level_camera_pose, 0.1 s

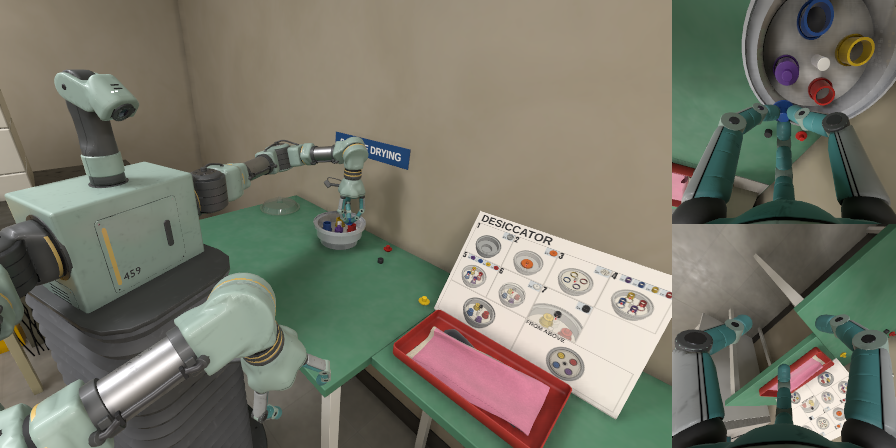R -60 480 379, 18 92 35, 44 -39 81, 80, tips 0 -48 147, 41 24 147, -42 24 147. L 63 489 1055, -1 100 0, -18 0 98, 9, tips 0 13 146, 12 -7 146, -9 -5 146. Base. Camera 616, 1 44 90, 100 -3 0
R485620345518592535544461581080t500500500i500500500m500500500 L516622514499600500482500598009t500500500i500500500m500500500 B500500500

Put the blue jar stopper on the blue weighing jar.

L509622520498600500482500598000t500492496i491508494m507505496
